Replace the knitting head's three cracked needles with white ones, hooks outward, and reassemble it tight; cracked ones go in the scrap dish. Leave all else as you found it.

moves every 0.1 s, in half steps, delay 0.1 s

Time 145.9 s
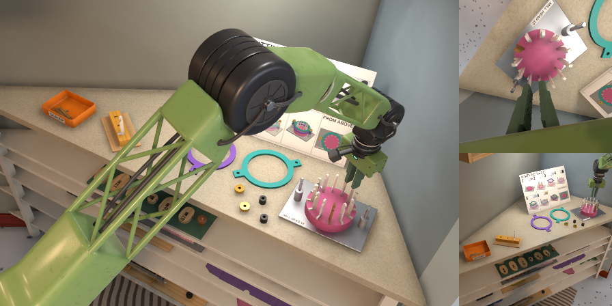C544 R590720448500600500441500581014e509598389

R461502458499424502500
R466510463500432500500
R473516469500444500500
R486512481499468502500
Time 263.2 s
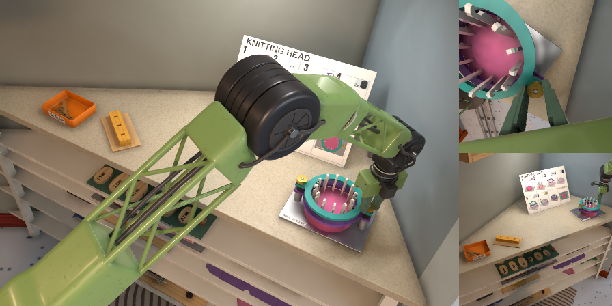C544 R603732438500600500597500525026e520607386

R501500498500580500500
R501500498500580500500
R501500498500582500500
R501500498500582500500
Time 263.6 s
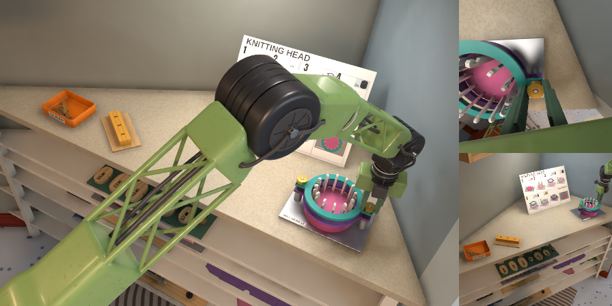C544 R603732438500600500594500465026e520607386

R501500498500562500500
R501500498500530500500
hold
hold
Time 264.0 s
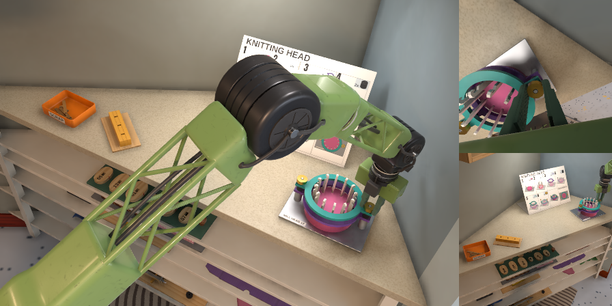C544 R603732438500600500570500428026e520607386

R501500498500500500510
R501500498500500500508
hold
hold
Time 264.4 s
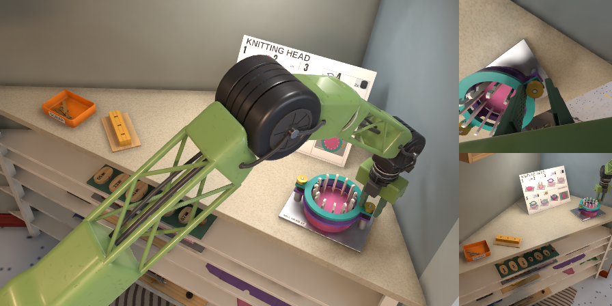C544 R603732438500600500569500428036e520607386

R500500500500494500500
R500500500500466500500
R500500500500434500500
R500500500500420500500
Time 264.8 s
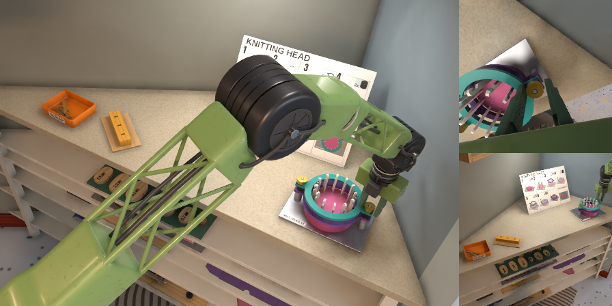C544 R603732438500600500577500436034e520607386

R500500500500420500500
R500500500500420500500
R500500500500418500500
R500500500500418500500
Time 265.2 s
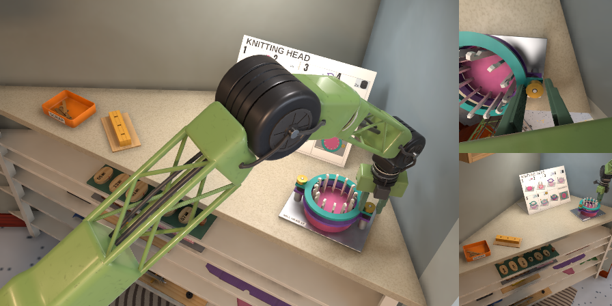C544 R603732438500600500600500490034e520607386

R500500500500420500500
R500500500500420500500
R500500500500420500500
R500500500500418500500
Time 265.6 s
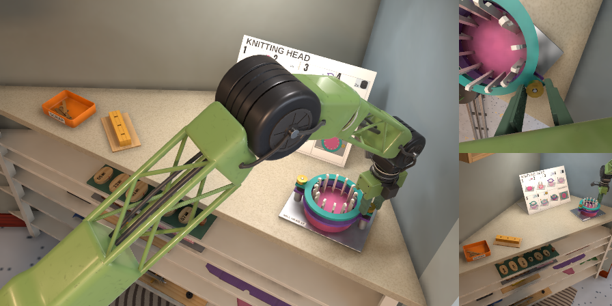C544 R603732438500600500587500550034e520607386

R500500500500418500500
R500500500500420500500
R500500500500420500500
R500500500500418500500
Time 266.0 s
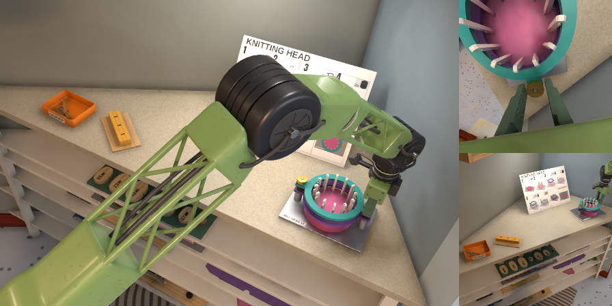C544 R603732438500600500543500590034e520607386

R500500500500418500500
R500500500500420500500
R500500500498420499500
R500500500498420499500
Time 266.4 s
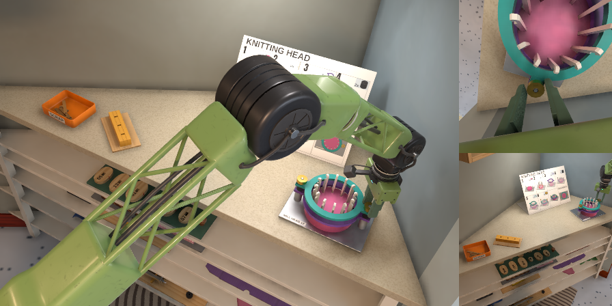C544 R603732438500600500483500599034e520607386

R499500502500420500500
R500500500500418500500
R500500500500418500500
R500500500500420500500
